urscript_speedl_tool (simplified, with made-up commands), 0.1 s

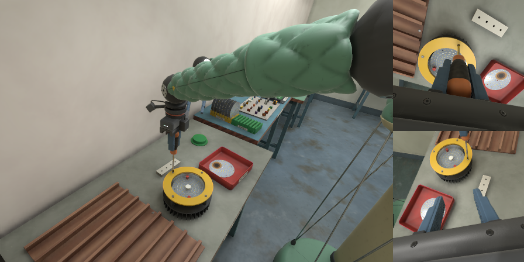R 31 393 792, -9 70 -71, -99 0 13, 50. L -39 437 589, 0 100 0, 43 0 90, 27. Base. Camera 658, 5 53 84, 100 -9 0

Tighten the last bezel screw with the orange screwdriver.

right: speedl(in_tool([0.000, 0.000, 0.000, 0.00, 0.00, 0.00]), a=5)
right: rq_move(140)
left: speedl(in_tool([-0.001, 0.000, 0.000, 0.00, 0.07, 1.96]), a=5)
left: rq_move(254)
set_base([0.000, 0.000, 0.00])
